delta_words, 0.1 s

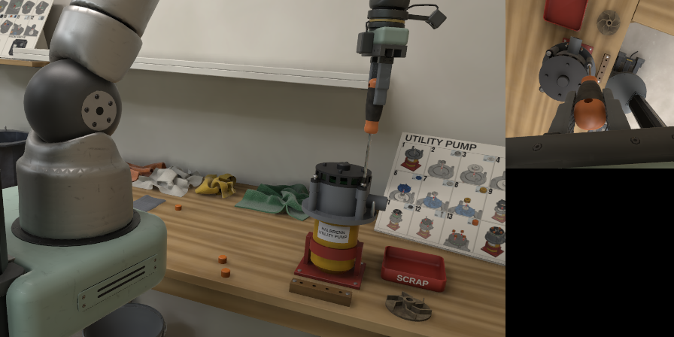R 235 57 806, 0 100 -1, 3 -1 -100, 31. Base. Camera 448, 2 25 97, 100 -7 0

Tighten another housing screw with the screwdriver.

R right 1 down 3 near 1 tipnear 1 cw 30 close 9
